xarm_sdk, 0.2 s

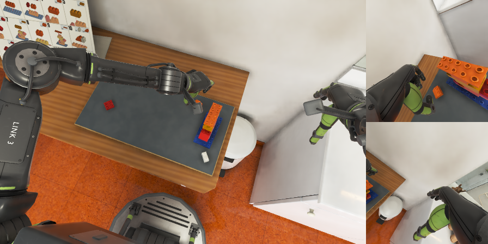R 488 -314 1064, 0 0 -100, 100 0 0, 96, tips 15 -12 123, 21 106 124, 4 106 125, -13 107 122, -28 104 102. L 562 -14 843, 0 1 -100, -84 55 0, 26, tips 16 -18 106, 16 -76 108, 6 -43 74, -10 -40 66, -22 -39 59. Base. Camera 193 -85 1563, 34 12 -93, 32 -95 0
right.set_servo_cartesian([488.2, -313.8, 1063.6, -179.9, -0.1, 90.0])
right.set_gripper_position(850)
right.move_thumb(15.0, -11.9, 123.1)
right.move_index(21.1, 105.6, 124.2)
right.move_middle(3.9, 106.2, 125.3)
right.move_ring(-12.5, 106.7, 121.6)
right.move_little(-28.2, 104.4, 102.2)
left.set_servo_cartesian([562.3, -14.3, 842.7, 179.8, 0.3, -123.2])
left.set_gripper_position(229)
left.move_thumb(15.9, -18.5, 106.3)
left.move_index(16.2, -75.5, 107.7)
left.move_middle(6.2, -43.2, 73.9)
left.move_ring(-9.9, -40.2, 66.3)
left.move_little(-21.7, -39.0, 59.1)
base.move(0.0, 0.0, 0.0)

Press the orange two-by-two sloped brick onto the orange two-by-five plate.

right.set_servo_cartesian([487.9, -313.9, 1063.5, -179.9, -0.1, 90.0])
left.set_servo_cartesian([565.6, -11.4, 824.2, 179.6, 0.4, -121.7])
left.set_gripper_position(232)
left.move_thumb(15.9, -17.8, 106.0)
left.move_index(16.2, -75.5, 107.8)
left.move_middle(6.2, -43.6, 73.2)
left.move_ring(-10.0, -40.2, 65.6)
left.move_little(-21.2, -39.1, 59.0)
base.move(-0.1, 0.2, 0.0)
